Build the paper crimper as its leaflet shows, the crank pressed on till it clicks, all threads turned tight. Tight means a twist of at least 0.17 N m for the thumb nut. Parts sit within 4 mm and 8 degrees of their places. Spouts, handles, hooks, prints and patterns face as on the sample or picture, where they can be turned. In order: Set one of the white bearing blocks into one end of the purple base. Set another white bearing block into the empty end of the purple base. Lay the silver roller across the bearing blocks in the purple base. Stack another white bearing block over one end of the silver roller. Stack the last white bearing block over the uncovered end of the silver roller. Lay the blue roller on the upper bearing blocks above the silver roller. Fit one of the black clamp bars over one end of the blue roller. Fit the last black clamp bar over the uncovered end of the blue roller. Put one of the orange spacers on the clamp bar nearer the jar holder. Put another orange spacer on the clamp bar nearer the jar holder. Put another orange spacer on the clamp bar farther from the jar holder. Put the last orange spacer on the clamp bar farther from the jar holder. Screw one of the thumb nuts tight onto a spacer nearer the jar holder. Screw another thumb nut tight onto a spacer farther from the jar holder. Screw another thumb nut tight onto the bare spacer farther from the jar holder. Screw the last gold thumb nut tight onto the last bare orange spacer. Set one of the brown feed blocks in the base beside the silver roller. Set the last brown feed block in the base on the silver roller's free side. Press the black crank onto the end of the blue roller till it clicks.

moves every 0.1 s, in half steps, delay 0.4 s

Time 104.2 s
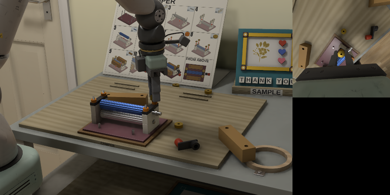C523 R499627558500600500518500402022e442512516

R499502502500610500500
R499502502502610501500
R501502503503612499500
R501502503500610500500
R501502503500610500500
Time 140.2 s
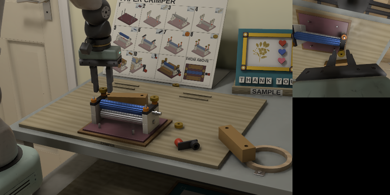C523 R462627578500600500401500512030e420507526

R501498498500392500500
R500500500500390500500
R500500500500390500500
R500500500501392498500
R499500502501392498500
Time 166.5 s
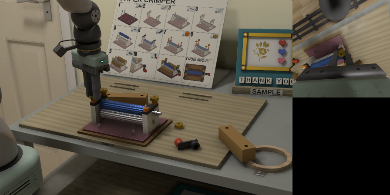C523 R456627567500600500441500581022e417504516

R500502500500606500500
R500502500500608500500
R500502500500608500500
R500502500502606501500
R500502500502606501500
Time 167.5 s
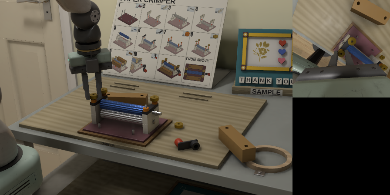C523 R456627566500600500599500517022e415504518

hold
R502502501500500500500
R502502501500500500510
R502502501500500500509
hold
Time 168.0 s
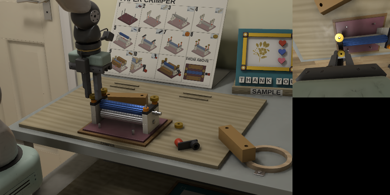C523 R456627566500600500587500451022e414504519

hold
R500500500500492500500
R500500500500454500500
R500500500500412500500
R500500500500396500500
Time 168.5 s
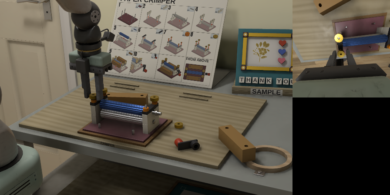C523 R457627566500600500587500451031e415504519

R500500500500392500500
R500500500500392500500
R500500500500392500500
R500500500500392500500
R500500500500392500500e509500491
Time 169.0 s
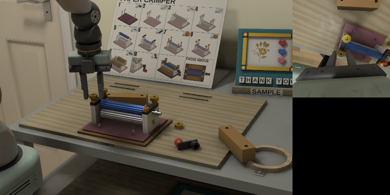C523 R457627566500600500600500504031e415504519

R500500500500394500500
R501500498500392500500
R497500501500392500500
R500500500500392500500
R500500500500392500500
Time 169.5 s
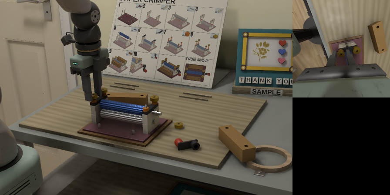C523 R456627567500600500548500588031e416504517

R500500500500392500500
R500500500500392500500
R500500500500392500500
R500500500500392500500
R500500500500392500500e512502491
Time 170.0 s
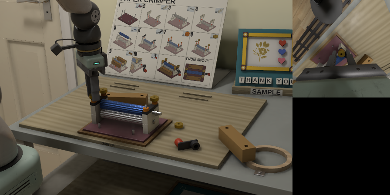C523 R456627566500600500459500591031e417504516

R500500500500392500500
R501498498500394500500
R500498500500392500500
R500500500500392500500
R500502500501392498500
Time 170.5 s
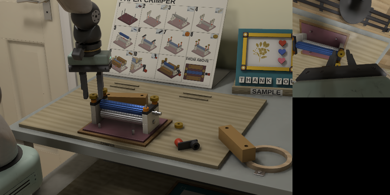C523 R456627567500600500400500501031e419504515

R500500500501392498500
R500500500500392500500
R500500500500392500500e519504486
R500500500500392500500
R500500500500394500500
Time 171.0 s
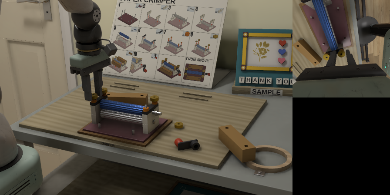C523 R457627566500600500447500415031e421505513

R500500500500394500500
R500500500500400500500e535512469
R500500500500438500500
R503500499502478501500
hold
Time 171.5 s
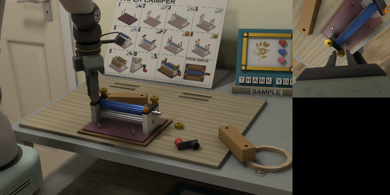C523 R456627567500600500546500411031e426505509

R500500500
R500500500500502500487
hold
hold
hold
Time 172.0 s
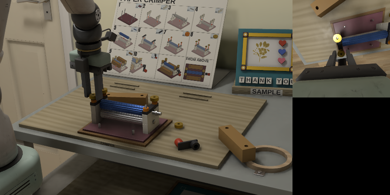C523 R457627566500600500582501443031e431507505

R500500500500508500500
R500500500500546500500
R500500500500586500500
R500500500500604500500
R500500500500608500500
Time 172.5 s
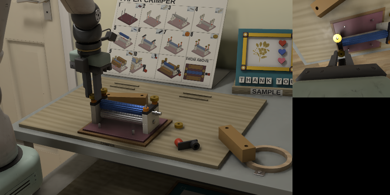C523 R456627567500600500582501442022e430507505

R500500500498608499500
R500500500499606502500
R500500500499608502500
R500500500498608499500
R500500500498608499500
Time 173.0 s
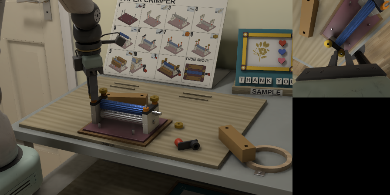C523 R456627567500600501520501402022e424505510

R500500500499608502500
R500500500500608500500
R500500500500608500500
R500500500500608500500
R500500500500608500500
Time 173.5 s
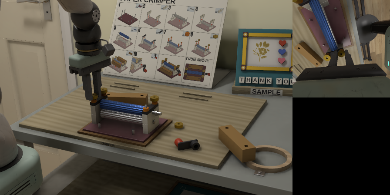C523 R456627566500600500426500432022e420505513

R500500500500608500500
R500500500500608500500
R500500500500606500500
R500500500500608500500e502500501
R500500500500608500500
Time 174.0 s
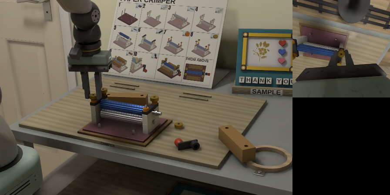C523 R456627566500600500402500518022e418504515

R500500500502608501500
R500500500500608500500
R500500500500608500500
R500500500500608500500
R500500500500608500500
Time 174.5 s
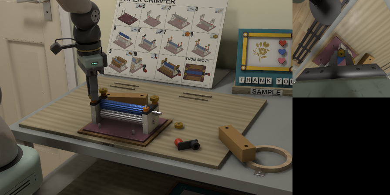C523 R456627566500600500465500594022e417504516

R500500500500608500500
R500500500500610500500
R500500500500608500500
R500500500500608500500
R500500500500608500500
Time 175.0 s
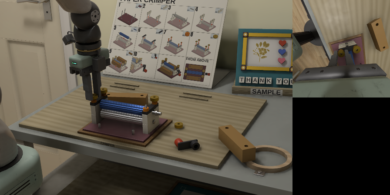C523 R456627567500600500570500572022e416504517

R500500500500600500500
R500500500500562500500
R500500500500522500500
hold
hold
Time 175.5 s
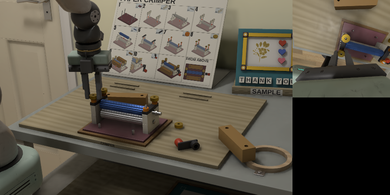C523 R456627567500600500597500476022e415504519

R500500500500500500510
R500500500500500500509
hold
hold
R500500500500492500500
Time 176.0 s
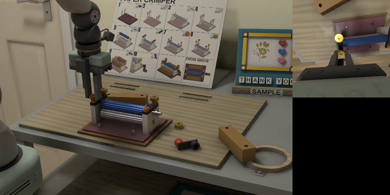C523 R456627567500600500587500450022e415504519

R500500500500454500500
R500500500500414500500
R500500500500396500500
R501500498500392500500e509500491
R500500500500392500500
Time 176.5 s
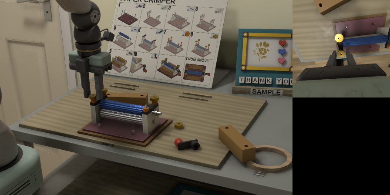C523 R456627567500600500588500452031e415504519

R500500500500392500500
R499500502500392500500
R501500498500392500500
R501500498500392500500
R500500500500394500500
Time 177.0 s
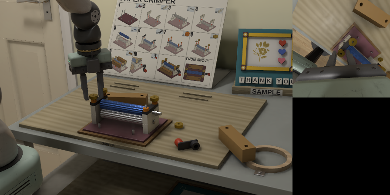C523 R457627566500600500591500542031e416504517

R500500500500392500500
R500500500500392500500
R500500500500394500500
R500500500500394500500
R500500500500392500500e513502493
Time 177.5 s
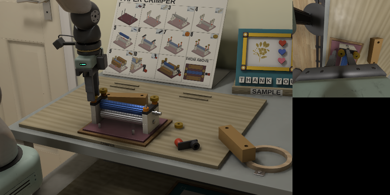C523 R456627566500600500510500599031e417504517

R500500500500390500500
R502500501500392500500
R499500502500394500500
R500500500500394500500
R501500498500392500500
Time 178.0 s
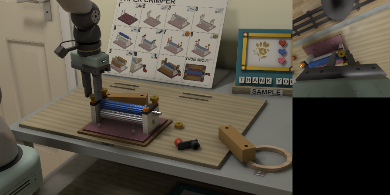C523 R456627566500600500427500568031e418504515

R500500500500392500500
R500500500500392500500
R498500499500392500500e512502486
R498500499500392500500
R500500500501394498500
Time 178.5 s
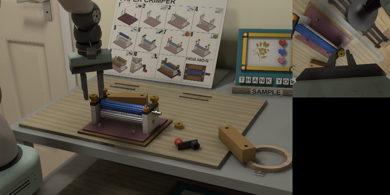C523 R457627566499600500407500463031e420504514

R502500501501394498500
R500500500500392500500
R500500500500392500500
R500500500500394500500e529508477
R500500500500400500500
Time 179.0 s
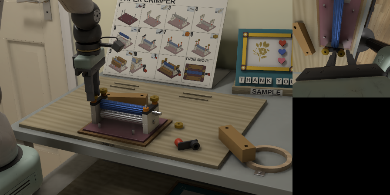C523 R456627566500600500474500403031e423505511

R502500501502438501500e530510478
hold
R500500500500498500500
hold
R500500500500500500487
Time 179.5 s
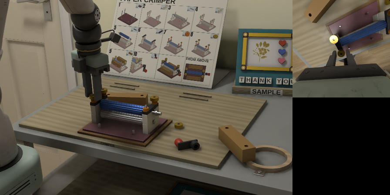C523 R457627566500600500575500434031e430507506

hold
hold
hold
R500500500500526500500
R500502500500568500500
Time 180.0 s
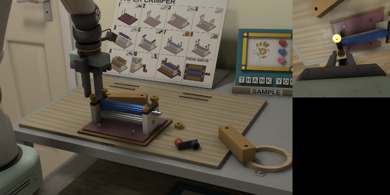C523 R456627567500600500581500441023e432507505

R500502500500598500500
R500502500500606500500
R500502500500608500500
R500502500500608500500
R500502500500608500500
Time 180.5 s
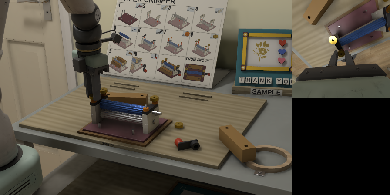C523 R456627567500600500556500417023e429506506

R500502500499608502500
R500500500499608502500
R500500500500606500500
R500500500500608500500
R500500500500608500500
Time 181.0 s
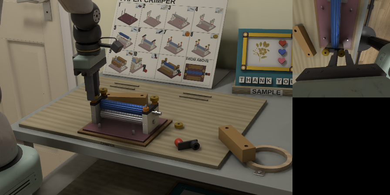C523 R457627566500600500458500409023e423505512

R500500500500608500500
R500500500499608502500
R500500500499608502500
R500500500500608500500
R502500501500608500500
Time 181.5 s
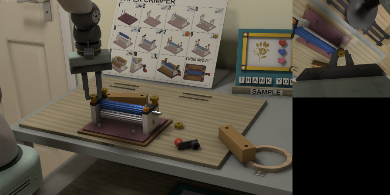C523 R456627566500600500402500478022e420504514

R502500501500608500500
R502500501500608500500e500502500
R502500501500608500500
R502500501500606500500
R502500501500606500500
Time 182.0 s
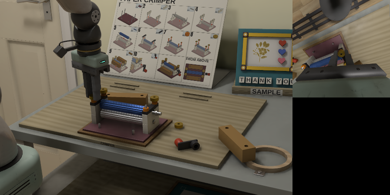C523 R456627566500600500439500579022e418504516

R502500501500608500500
R500500500500608500500
R501500498500608500500
R501500498499608502500
R501500498499608502500
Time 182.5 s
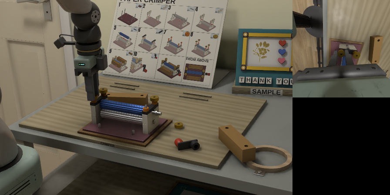C523 R456627567500600500536500593022e417504517

R501500498499608502500
R500500500498610499500
R500500500498610499500
R502500501500586500500
R500500500500542500500
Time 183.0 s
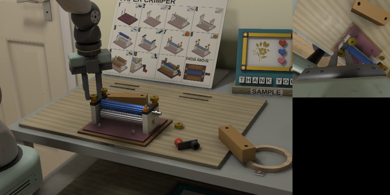C523 R456627566499600500598500518023e415504518

R502500501500512500500
hold
hold
R502500501501502498510
R502500501501502498509
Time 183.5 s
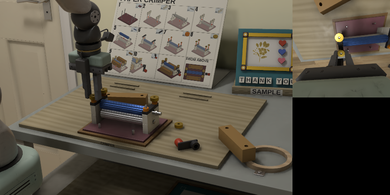C523 R456627566500600500588500452022e415504519

R500500500500500500500
hold
hold
hold
R499500502500456500500
R500500500500414500500
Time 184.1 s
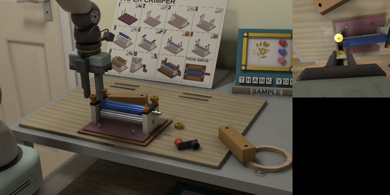C523 R457627566500600500587500451031e415504519

R500500500500400500500
R500502500500398500500e511500492
R500502500500396500500
R501500498500396500500
R499500502500396500500
R500500500500404500500
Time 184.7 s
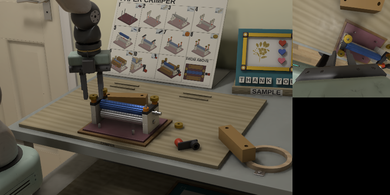C523 R456627567500600500600500510031e415504519

R500500500500442500500
R500500500500480500500
hold
hold
R500500500500502500487
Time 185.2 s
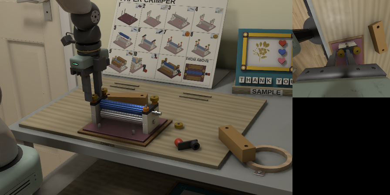C523 R456628566500600500552500585031e417504517

hold
hold
hold
R500500500500506500500
R500500500500534500500
